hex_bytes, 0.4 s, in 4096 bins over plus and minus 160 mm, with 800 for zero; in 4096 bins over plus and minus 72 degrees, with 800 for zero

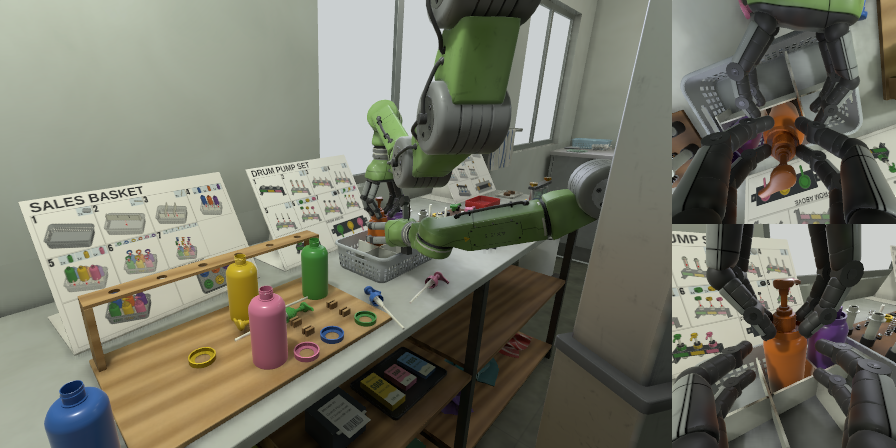R 134 330 960, -31 24 92, 95 0 32, 68, tips 18 -42 147, 18 42 147, -18 42 146, -18 -42 147. L 128 287 986, 1 100 0, -92 1 -39, 21, tips 18 19 146, 18 -19 146, -18 -21 147, -18 21 147. Base. Camera 1276, 0 31 95, 100 0 0

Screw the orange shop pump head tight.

81281F8FA8008008007438008008008008008008008008008008008007C77788008027FD46ED2B8008008008008008008008177FF8007F67F4800800800
